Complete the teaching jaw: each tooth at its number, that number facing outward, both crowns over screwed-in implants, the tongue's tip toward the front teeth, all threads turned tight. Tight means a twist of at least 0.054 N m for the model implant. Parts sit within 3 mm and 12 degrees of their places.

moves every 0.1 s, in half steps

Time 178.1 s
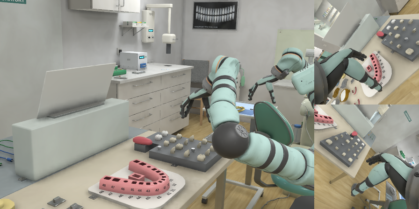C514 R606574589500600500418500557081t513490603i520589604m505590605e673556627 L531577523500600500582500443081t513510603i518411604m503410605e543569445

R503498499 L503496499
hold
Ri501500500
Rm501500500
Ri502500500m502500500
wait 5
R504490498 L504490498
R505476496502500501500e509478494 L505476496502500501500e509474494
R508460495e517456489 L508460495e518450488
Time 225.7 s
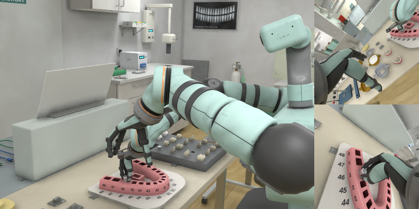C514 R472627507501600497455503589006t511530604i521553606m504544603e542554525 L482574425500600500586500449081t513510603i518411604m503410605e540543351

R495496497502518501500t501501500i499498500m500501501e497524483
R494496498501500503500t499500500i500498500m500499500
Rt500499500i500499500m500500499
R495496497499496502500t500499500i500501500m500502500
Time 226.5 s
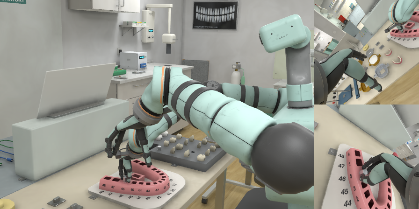C514 R471627507500600497454503589018t510524604i521557605m504552604e541556525 L481575425500600500586500449081t513510603i518411604m503410605e540543351

R498496499501436503500i500502500m501511501
R503496502499404504500t502498501m501506501
R508496503499392504500m501502501
R506496502498390503500i499499500m501499501
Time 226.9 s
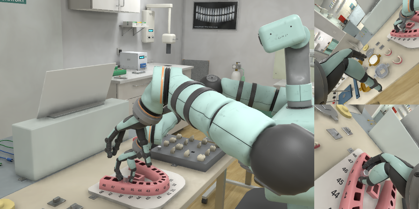C514 R472627506500600497407501537025t512521605i521558606m505559605e545553542 L481574425500600500586500449081t513510603i518411604m503410605e540543351

R502496501498390503500e527526582
R501496503499394504500
R502496501499400504500
R500496500499404504500t500504500i500497500m500497500e513580535
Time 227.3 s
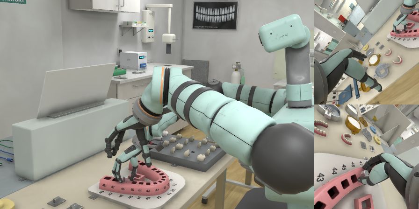C514 R471627506500600498408500461025t513521605i520558605m506558606e550560557 L481575425500600500586500449081t513510603i518411604m503410605e540543351

R498496503501402503500t500506500i500494500m500494500e506610509
R500498507499396502500
R502498504496400502500t500501500i500494500m500494500
R501498498498406503500t501511497i500495498m499495498
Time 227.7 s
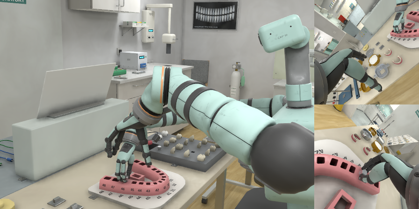C514 R471627507500600497460498408014t513525605i520552606m506552606e549579553 L481574426500600500586500449081t513510603i518411604m503410605e540543351

R504498498499456502500t502524491i499488496m499490495
R507498497500532500500t504533484i497484493m499486492
R506498499501580498500t504531485i497486494m499490494
R507498500499596497500t506529487i497487495m499491496e523452563
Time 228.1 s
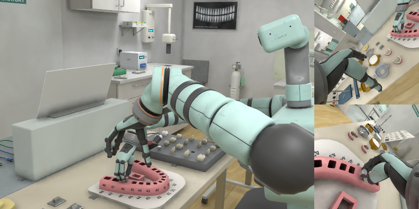C514 R471627507500600498437498422007t509529604i519550605m505548603e550578555 L481574426500600500586500449081t513510603i518411604m503410605e540543351

R507496497499602497500t507526489i499489496
R506496494499600497500t508523491m500492497
R504496493497596498500t508517493i499491497m501495498
R504498493497600498500t509512496i498494498m501497499
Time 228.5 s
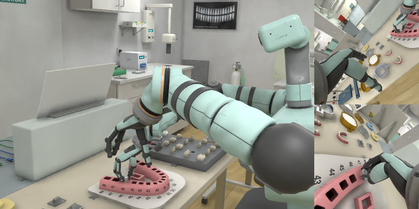C514 R471627507500600497401500486006t508530603i521549605m504548604e550562557 L481574426500600500586500449081t513510603i518411604m503410605e540543351

R504496493499606497500t509508498i498497499m501499499
R503496495499610497500t509506499i499497499m501499500
R501496496501612498500t507504499i499497499m500500499
R499496494501610498500t506504499i499497499
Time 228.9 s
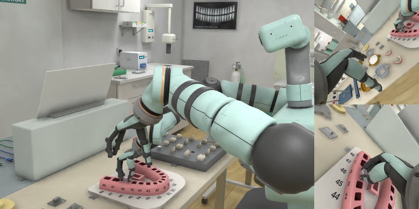C514 R472627507500600496423503564010t511528604i520551605m505549604e544556542 L482574425500600500586500449081t513510603i518411604m503410605e540543351

R501496496501606498500
R499494497503576499500t506508498i499496499m500497499
R501494498503536499500t505510497i499495498m500495498
R500494500502510501500t501504499i500497499m500498499
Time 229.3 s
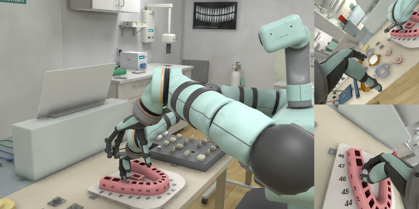C514 R472627507501600496459504591010t512528604i519552605m505551605e541559526 L481575425500600500586500449081t513510603i518411604m503410605e540543351

R500496500501498503500t499499500i500499500m500500499
R500494500501496503500t499498500i500501500m500501500
Rt500498500i500502500m500502500
Rt500497500i500503500m500503500
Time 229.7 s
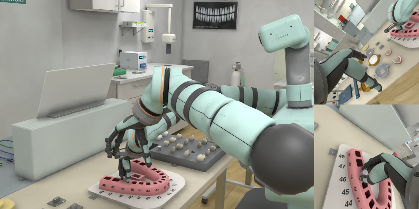C514 R471627506500600497457503590014t511526604i520553605m505552605e541558526 L481575425500600500586500449081t513510603i518411604m503410605e540543351

Rt500495500i500505500m500505500
Rt501494500m500507500
Rt501496500i500503500
Ri500502500m501502500
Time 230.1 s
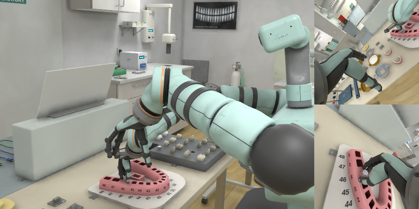C514 R471627507500600497457503590025t512521604i520558605m505559605e541558526 L481574425500600500586500449081t513510603i518411604m503410605e540543351

R505498503
hold
Rm500500501
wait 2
R503496499502456501500t501501500i500499500m500499500e506484535
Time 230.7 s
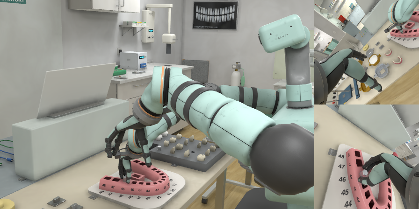C514 R471627507500600497457503590026t512520604i520558605m505559605e541558527 L481574425500600500586500449081t513510603i518411604m503410605e540543351

R503496499501414503500
R505496503498402503500
R505496503498400503500
R504498501501400503500e527518582
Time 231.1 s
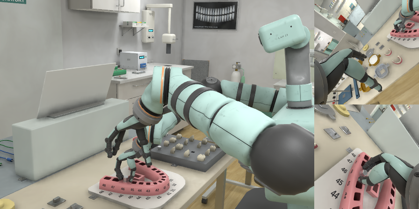C514 R471627507500600497409501541024t513521604i520558605m505558605e546556546 L481574426500600500586500449081t513510603i518411604m503410605e540543351

R504498501501400503500
R503498499498400503500
R502496501498404503500t500502500i500498500m500498500
R502496504498406503500t500504500i500496500m500495500
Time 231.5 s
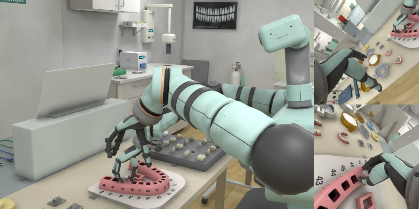C514 R472627506501600498405500469024t513521604i520557605m505558605e551563558 L481574425500600500586500449081t513510603i518411604m503410605e540543351

R501496503498406503500t500504500i500496500m500495500
R501498503498402503500t500504500i500495500m500495500
R502498501498406503500t500504500i500496500m500496500
R503498499498468503500t500501500i500499500m500499500
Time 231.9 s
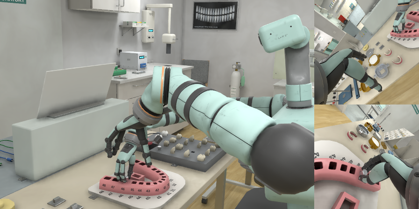C514 R471627507500600498449498414014t513525604i520552605m505552605e549578554 L481574426500600500586500449081t513510603i518411604m503410605e540543351

R503498499500548500500t501513496i499495498m500494497
R506496502499588497500t503528487i498488495m499488493e514436538
R507496500498594499500t505535481i498484493m499484491
R507496497499594497500t506534481i498484493m499484491
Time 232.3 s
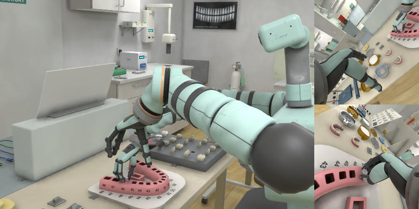C514 R471627507500600498413499451009t511529603i520550605m504550604e551566559 L481574426500600500586500449081t513510603i518411604m503410605e540543351

R505494496499594497500t507534481i497482492m500482490
R503494495499596497500t507532482m501483491
R501494496501598498500t508527486i495484494m502487493
R501494496501600498500t509520491i495488495m502491495
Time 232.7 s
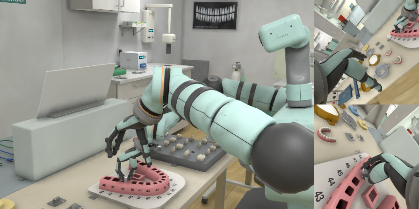C514 R472627507500600497402501521002t508533602i522550604m503546604e547554549 L481574426500600500586500449081t513510603i518411604m503410605e540543351

R501494496501600498500t509513495i496491497m502495497
R498494496501600498500t509507498i497492498m501497498e476498398
R497494498502600497500t508504499i497494498m501499498
R497494498501576498500t504503499i497497499m501500499
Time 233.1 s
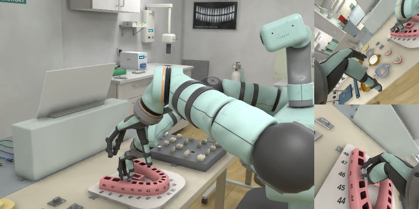C514 R472627507500600497444502583006t510530603i522551605m504546604e542554529 L482574425500600500586500449081t513510603i518411604m503410605e540542351

R498494496500538500500t503503499i499498499m501502500
Rt501502500i500499500m500500501
R498494499500498500500t500501500i501499500m500499500
R499494497500494500500t501500500i501500500m500499500
